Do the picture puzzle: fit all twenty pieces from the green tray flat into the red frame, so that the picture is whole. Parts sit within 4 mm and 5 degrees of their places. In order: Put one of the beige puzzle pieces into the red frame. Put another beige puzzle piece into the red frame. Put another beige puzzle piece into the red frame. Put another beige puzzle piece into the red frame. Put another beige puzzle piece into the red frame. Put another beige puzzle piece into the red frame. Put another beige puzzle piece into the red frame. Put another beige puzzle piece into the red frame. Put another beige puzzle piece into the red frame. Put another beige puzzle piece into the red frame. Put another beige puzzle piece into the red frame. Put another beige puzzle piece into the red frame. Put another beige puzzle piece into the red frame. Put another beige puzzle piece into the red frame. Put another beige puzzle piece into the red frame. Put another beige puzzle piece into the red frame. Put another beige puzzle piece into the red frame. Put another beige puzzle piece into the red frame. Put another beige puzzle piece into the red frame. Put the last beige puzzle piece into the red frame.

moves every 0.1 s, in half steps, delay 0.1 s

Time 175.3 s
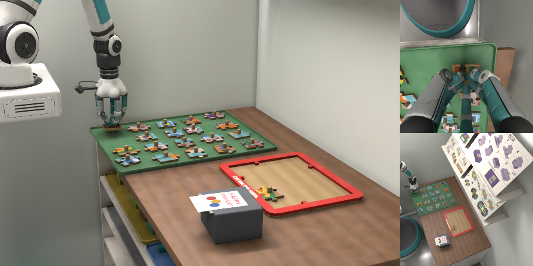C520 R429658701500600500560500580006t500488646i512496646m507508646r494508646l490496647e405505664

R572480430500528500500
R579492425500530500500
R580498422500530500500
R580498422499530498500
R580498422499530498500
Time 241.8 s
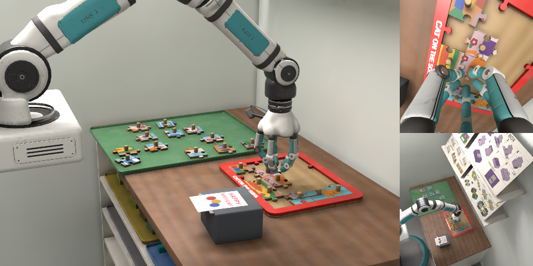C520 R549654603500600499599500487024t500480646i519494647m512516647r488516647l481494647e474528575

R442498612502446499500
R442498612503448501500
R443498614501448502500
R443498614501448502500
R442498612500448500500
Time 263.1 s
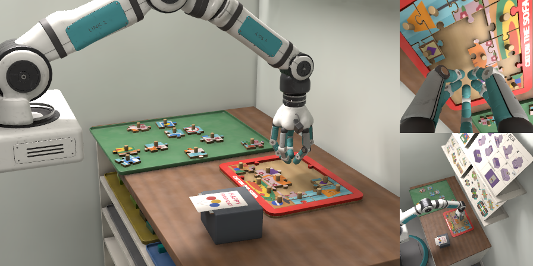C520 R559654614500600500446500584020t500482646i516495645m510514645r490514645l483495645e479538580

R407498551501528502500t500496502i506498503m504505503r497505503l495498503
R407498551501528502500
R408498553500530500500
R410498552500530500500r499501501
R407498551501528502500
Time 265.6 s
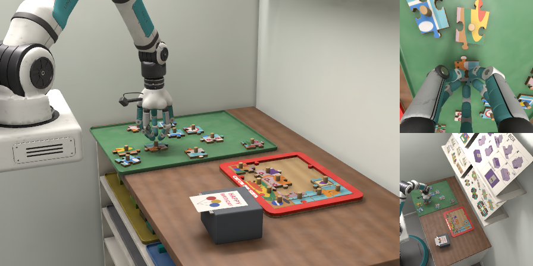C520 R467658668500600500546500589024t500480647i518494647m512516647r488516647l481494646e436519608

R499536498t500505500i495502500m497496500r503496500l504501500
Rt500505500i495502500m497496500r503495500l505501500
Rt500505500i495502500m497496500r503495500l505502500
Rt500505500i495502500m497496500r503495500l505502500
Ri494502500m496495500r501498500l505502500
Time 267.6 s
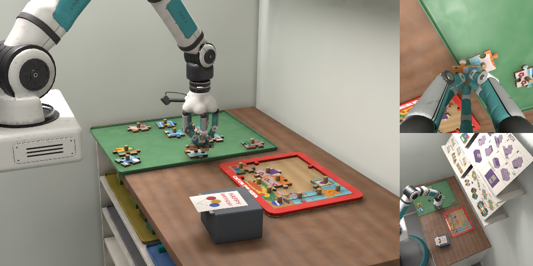C520 R503654643499600500587501549006t500490646i510497647m507509647r493509647l490497646e452517594

R585498437499538498500
R587498436499538498500
R587498436500540500500
R587498436500540500500
R587498436501538497500
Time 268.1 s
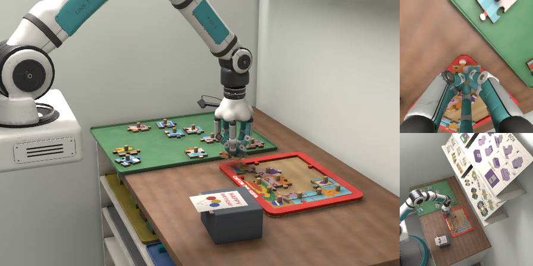C520 R526654626499600500599501515006t500490646i510497647m507509647r493509647l490497646e463522586

R586498435499538498500
R587498436499538498500
R587498436499538498500
R587498436500538500500
R587498436500538500500
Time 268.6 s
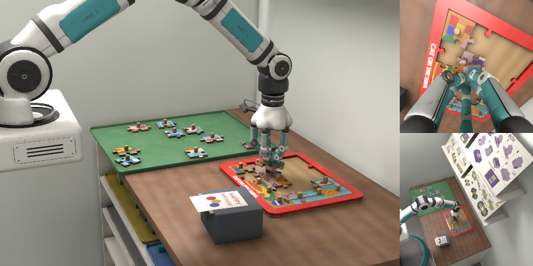C520 R550654610500600500598500479006t500490646i510497647m507509647r493509647l490497646e474530578

R580504440499536498500
R566514449501534497500
R547522465501528497500
R524526481499518498500
R507520492499510498500
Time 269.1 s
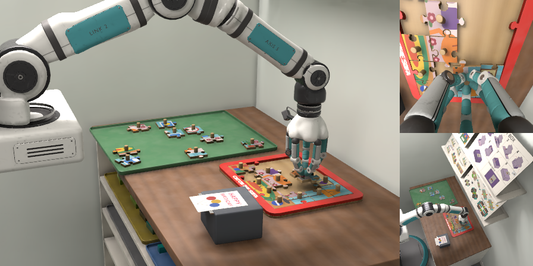C520 R569657596499600500586501450006t500490646i510497647m507509647r493509647l490497646e484543572

hold
hold
hold
hold
R498500501
R496504502
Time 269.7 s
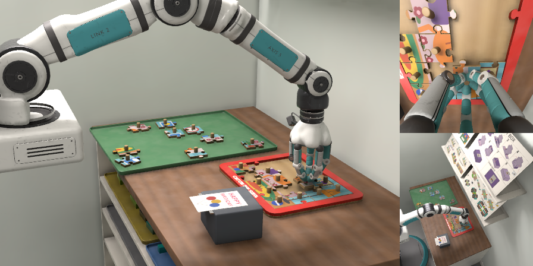C520 R570660595500600500584500446006t500490646i510497647m507509647r493509647l490497646e485545572

R496508500500498500500
R497510499
R499510498500500500500
R499510498500502500500
R499506498
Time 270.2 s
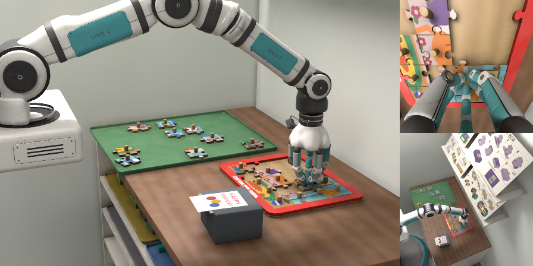C520 R570662596500600500584500446006t500490646i510497647m507509647r493509647l490497646e486547572

R499500498500502500500
R499498498
hold
hold
Rt500509495i487504492m492489492r508489492l512504492
R499500498t500501500i499500500m500499500r500499500l501500500
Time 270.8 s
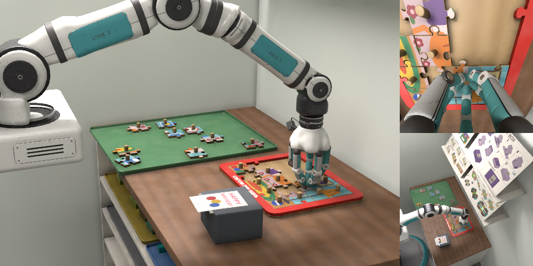C520 R570663596500600500584500445006t500490646i510497647m507509647r493509647l490497646e486548572

Rt500499500i501500500m500501500r500501500l499500500
Rm500501500r500501500
Rt500500499i500500499m500500499l500500499
Rt500499499i501500499m501501499r500500499l500500499
R497496499t500495499i505499499m503504499r497503499l496499499
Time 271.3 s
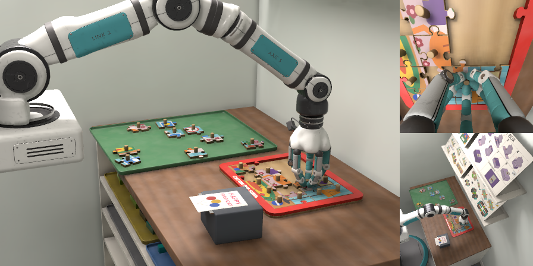C520 R570663596500600500584500445011t500488647i512496647m508511647r492511648l488496647e486548572

R497492499t500491499i508497499m505506499r495506499l492497499
R499482498t500493500m503504500
R497474499i504499501r498503501l496499501
R486462512502492499500t500500501i501500501r500501501
R468458530500484500500r501500500
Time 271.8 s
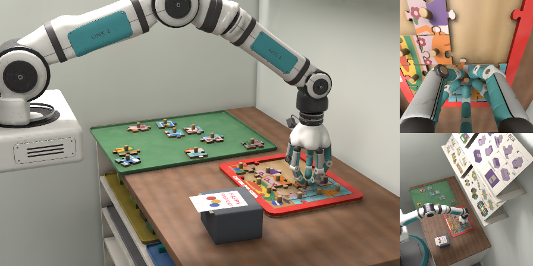C520 R570661596500600500584500445025t500480646i519494646m512516646r488516646l481494646e485546572

R444468553500476500500
R421484571500470500500
R411494582500466500500
R407496587500466500500
R405498588501466502500
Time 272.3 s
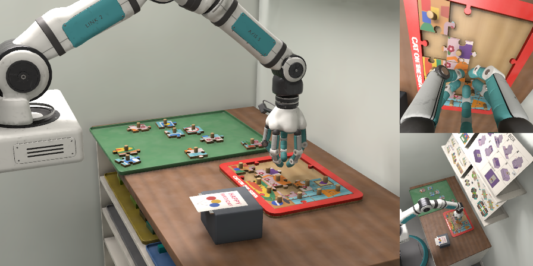C520 R554654611501600500594499466024t500480647i519494647m512516646r489516647l481494647e476533579

R403498589501464502500
R405498588501464502500
R405498588501466502500
R405498588500466500500
R405498588500466500500
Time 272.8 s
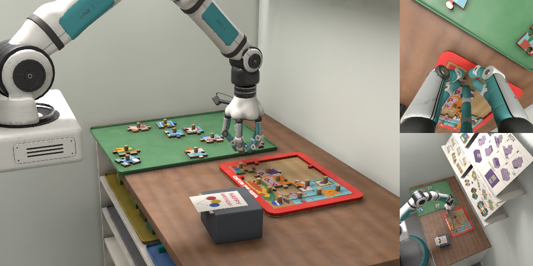C520 R529654635500600500600500498024t500480647i519494647m512516646r489516647l481494647e465526591

R406496589501466502500
R405498588501466502500
R405498588503466501500
R407498587503466501500
R407498587501466502500
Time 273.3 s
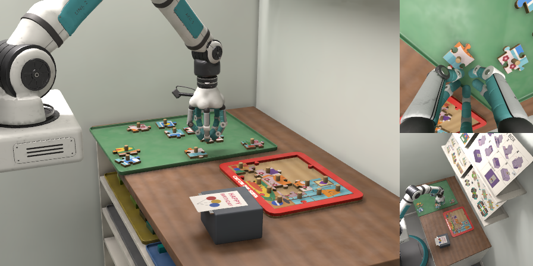C520 R504654660500600500596500530024t500480647i519494647m512516646r489516647l481494647e452524602

R405498588500464500500
R405498588500464500500
R405496588501466502500
R405498588501466502500
R405498588503466501500
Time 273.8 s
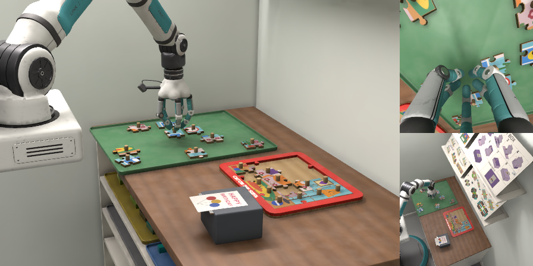C520 R478654684500600499581500559024t500480647i519494647m512516646r489516647l481494647e440528614

R406498585503466501500
R413498581503466501500
R425502569500468500500
R442508554500472500500
R462514535501480502500
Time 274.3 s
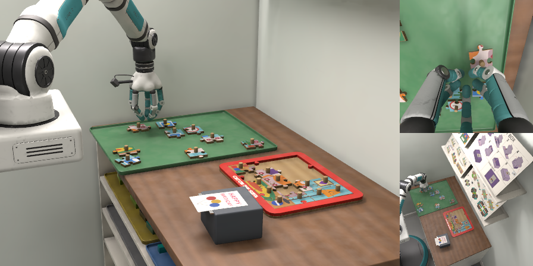C520 R455655706500600499559500581024t500480647i519494647m512516646r489516647l481494647e429536624

R478514518503488501500
R489508505502494499500
hold
hold
hold
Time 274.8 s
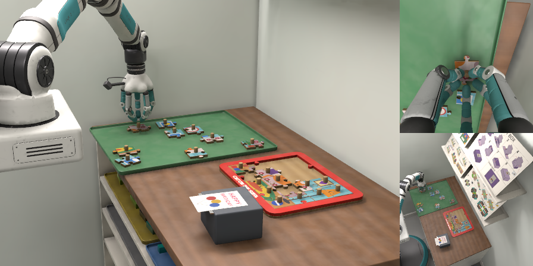C520 R449658712500600500550500587024t500480647i519494647m512516646r489516647l481494647e427541628

R499522498t500504500i496501500m498498500r502497500l504501500
R499542498t500505500i495502500m497496500r503496500l505501500
R499532498t500505500i494502500r503496500l505501500
Rt500505500i494502500m497496500r503496500l505502500
Rt500505500i495502500m497496500r503496500l505502500
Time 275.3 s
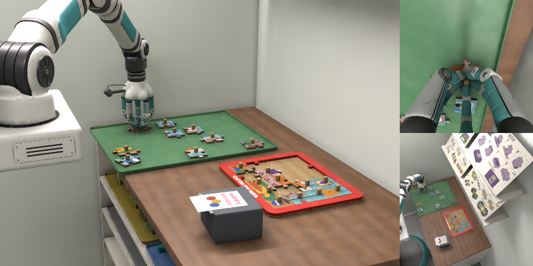C520 R449664712500600500550500587015t500485647i514496647m510513647r491513647l485495647e427545629

Rt500505500i494502500m497496500r503495500l506502500
Ri497501499m497496499r500499499l506502499
R499496498t500504497i493502496m497495497r504495496l506502496
R499492498t500511493i484505489m491488491r509487490l515505490
R501482497500502500500t500516489i477507483m487481484r514480484l522507483
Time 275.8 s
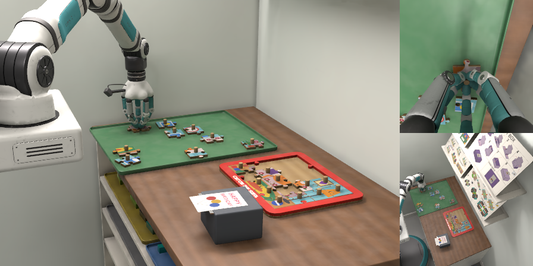C520 R449664712500600500550500587009t500489647i511497648m508510647r493511647l489497648e427544629

R506464490500514500500t500517489i476508482m486480483r515479483l524507482
R515454477500528500500m486481484
R538458452500546500500t500516490l523507483
R561470429500562500500r515481484
R577484412500568500500
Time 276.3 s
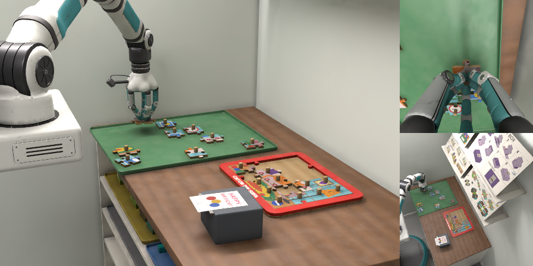C520 R455655705500600500571500571006t500490646i510497647m507509646r493509646l490497646e429537625

R581492403500568500500
R586498399500568500500m483483483l521511484
R586498399500568500500t500514491i478507484m481485484r517480482l520511485
R587498401500568500500t500514490r518481482l519510485
R587496401500568500500i477507483
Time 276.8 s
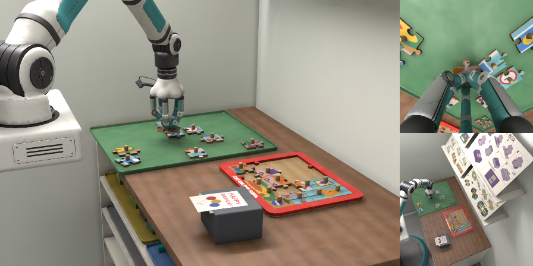C520 R478654679500600500599500515007t500492645i509497646m509508646r491510647l491496646e439525613

R586498399497568499500
R586498399497566499500m481485484r519480482
R584498400499566498500
R585496402500568500500
R587496401500568500500r520480481l520509486
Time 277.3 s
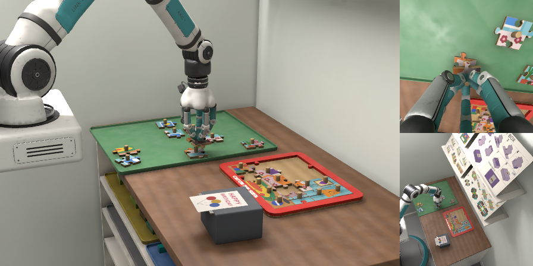C520 R501654653500600500589500453007t500492645i509497646m509508646r491510647l490496646e450521600

R587498401499568498500m480485484
R586498399499568498500
R584498400499566498500m480486484
R587498401499566498500r521481481
R587498401500568500500
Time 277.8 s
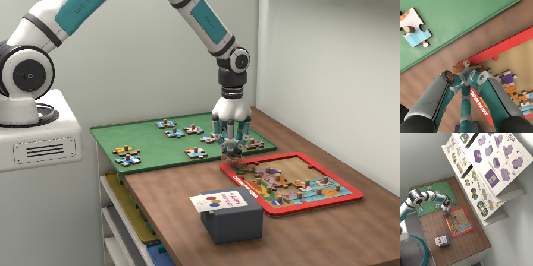C520 R525654627500600500544500410007t500492645i509498646m509508646r491511647l490496646e461521587

R586498399498568501500t500514491
R585498402497568499500m479486484r521480480l520508486
R584498404499566498500
R579500407499566498500
R565510420499562498500
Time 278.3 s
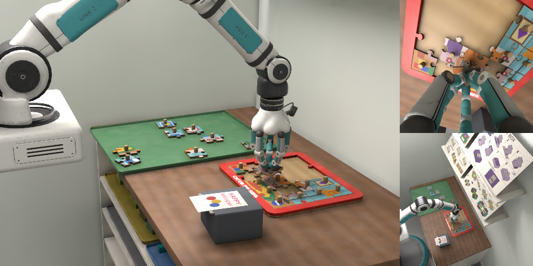C520 R548654601499600500482500402007t500492645i509498646m509509646r491511647l490496646e473526575

R549520442499554498500
R528524466500540500500r522481480
R511522486500526500500l519508487
R501514497499512498500
Rm478487484
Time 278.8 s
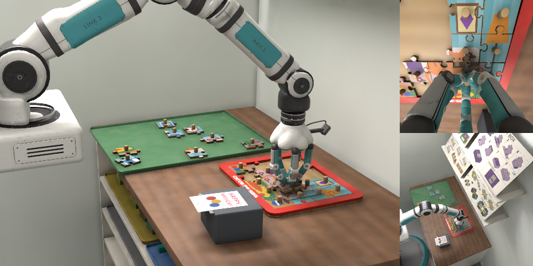C520 R557659590499600500446500416007t500492645i509498646m509509646r491511647l490497646e480534569

Rl519507487
R499498498m478487483r522480479
R499498498500500500500
R503498501499504507500r523480479
R504498504496506513500
R504500503496504511500
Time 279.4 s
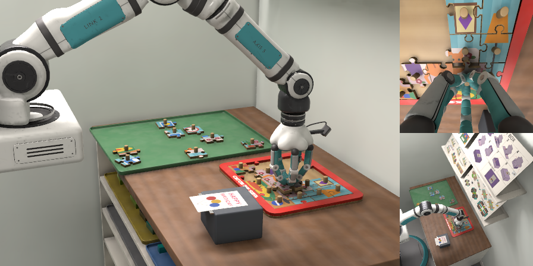C520 R558660590498600499445498417007t500492645i509498646m508509646r491511647l490496646e481535570

R501502502
R499502498
R497506499m477487484
R499508498l518507488
R499508498
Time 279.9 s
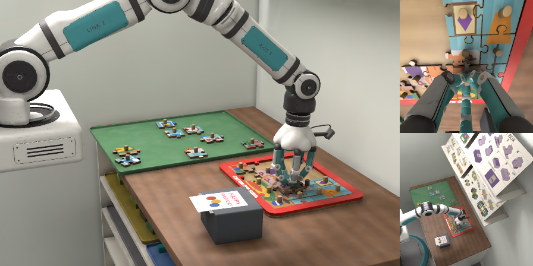C520 R558661591493600498444494418007t500492645i509498646m508509646r491511647l490496646e482539570

R499508498m477487483r524481478
R499508498
hold
R497500499
hold
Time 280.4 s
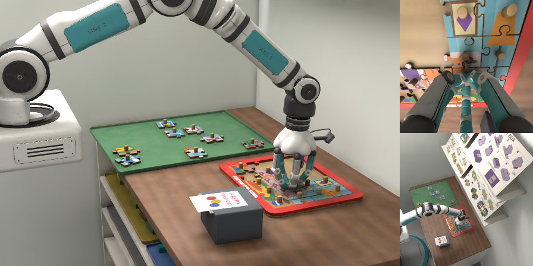C520 R558663591493600498444494418007t500492645i509498646m508509646r491511647l490497646e483540571

hold
R499498498t500511494i483505489m485487488r516482485l514505492
Rt500504498i494502497m493497497r507494496l505502498
Rt500500499i501500500m500501500r500501500l500500499
Rt500500499l500500499
Rt500500499i500500499m500500499r500501499l500500499
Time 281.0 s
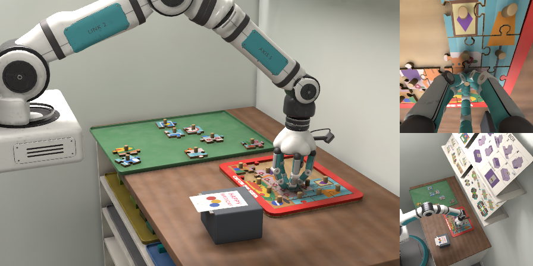C520 R558663591493600498444494418011t500490646i511498647m509511647r490512648l488496647e483540571

Rt500499499i500500499m500500499l500500499
Rt500497499i502499499m501502499r499502499l498499499
Rt500493501i506497500m504505500r497505500l494498500
Rt500490501i510496500m505508500r496507499l491497500
Rt500487502i512495501m506509501r495508500l489496501
Rt500489501i511496501m505508501r495507500l490497501
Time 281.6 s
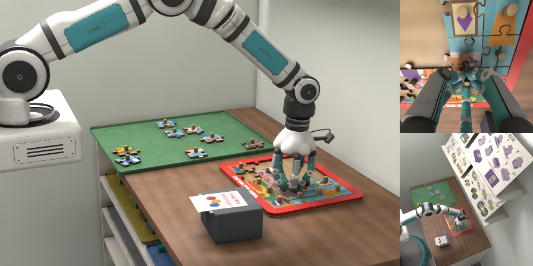C520 R558663591493600498444494418022t500483646i516495646m512515646r488516647l483495646e483540571

Rm503505500
Rt500496500l496499500
Rr500501500
R499496498
R499488498
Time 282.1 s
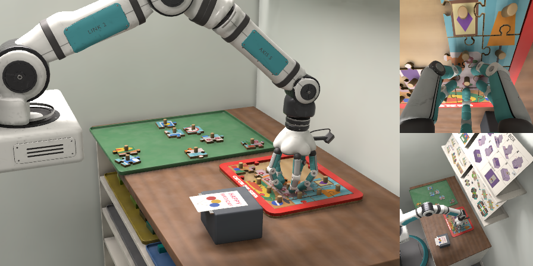C520 R558663591493600498444494418041t500472646i526492647m517523646r483523647l473491647e483540571

R499480498
R497474499502500495500
R497472499504500487500
R497480499504500489500
R496492497502500495500
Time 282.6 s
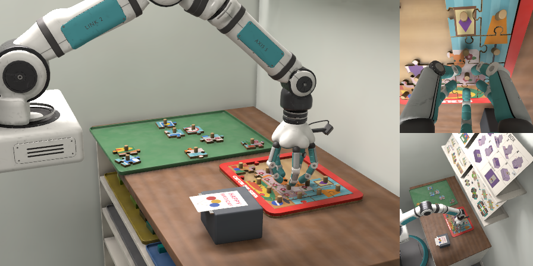C520 R558658591499600500443499418041t500471647i527491647m517523646r483523647l473491647e480535570

R499500498
hold
hold
hold
R496494502500496500500t500503500i496501500m498498500r502496500l503501500
R493488508500490500500t500505500i495502500m497496500r503495500l505501500
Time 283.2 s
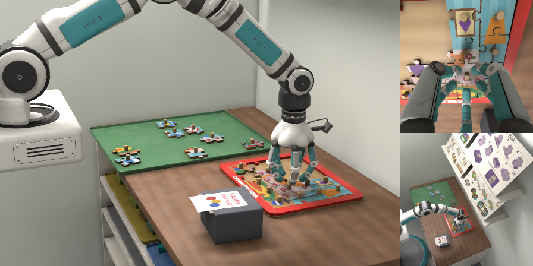C520 R558658591500600500444500417041t500471647i527491647m517523646r483523647l473491647e480533570

R485482523500482500500t500505500i495502500r503495500
R474482542500474500500t500505500i495502500m497496500r504495500l505502500
R464486563500468500500t500504500i496501500m497496500l505502500
R454494579500466500500t500504498i493502497m496495497r504494497l506502497
R453496589500466500500t500501500i498500500m499499500r501499500l501500500
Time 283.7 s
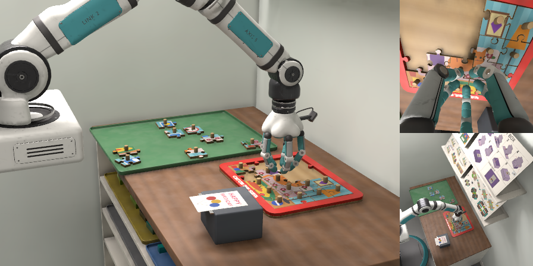C520 R552655602500600500463500407026t500479646i520494647m513518647r488517647l480494647e476530574

R449498590500468500500t500501500m499499500l500500501
R448498589500468500500t500500501i502499501r499502501l499500501
R448498589503466501500
R450498588503466501500
R450498588500468500500
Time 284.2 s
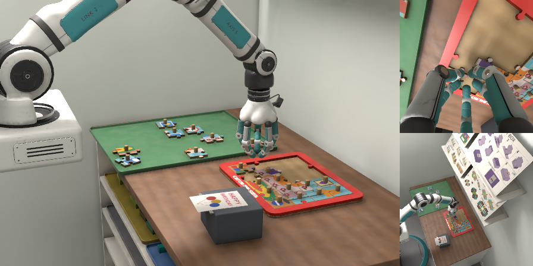C520 R539654627500600500493500400024t500480646i519494647m511516646r489516647l481494646e470528585

R449498590500468500500
R449498590501468502500
R450498588501466502500
R450498588502466499500
R450496588502468499500
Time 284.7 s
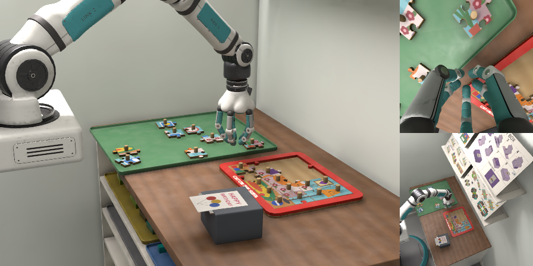C520 R525655651500600499524499403024t500480646i519494647m511516646r489516647l481494646e464530597

R448498589501468502500
R449498590501468502500
R451498589502466499500
R450498588502466499500
R450498588501468502500
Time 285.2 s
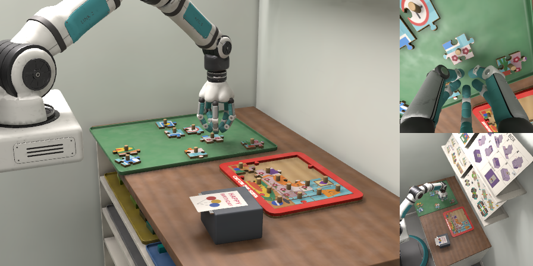C520 R512655676500600499552499415024t500480646i519494647m511516646r489516647l481494646e457536609

R450496588501468502500
R450498588502468499500
R452500582502468499500
R456506573500470500500
R467512555501476502500
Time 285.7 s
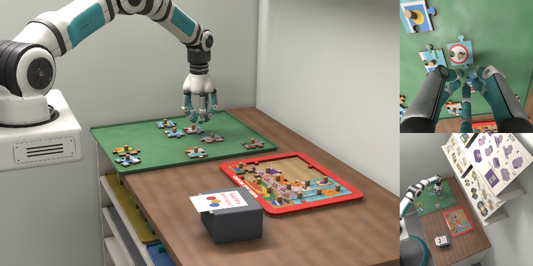C520 R499655699500600499575499434024t500480646i519494647m511516646r489516647l481494646e451547620

R479516533503484501500
R492512515502492499500
R496504504
hold
hold
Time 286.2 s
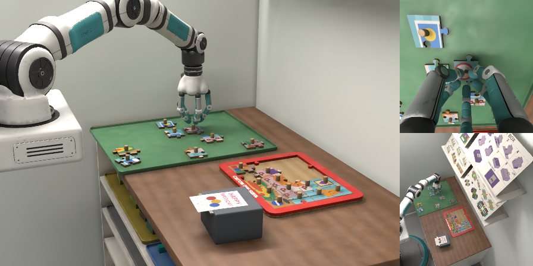C520 R495658706500600499582500442024t500480646i519494647m511516646r489516647l481494646e448556624

hold
R499510498t500503500i497501500m499498500r502497500l503501500
R499532498t500505500i495502500m498497500r503495500l504501500
R498538496t500505500l504501500
R498518496t500505500i495502500m497497500r503495500l504501500
R499498498t500505500i495502499m497497500r504495499l504501500
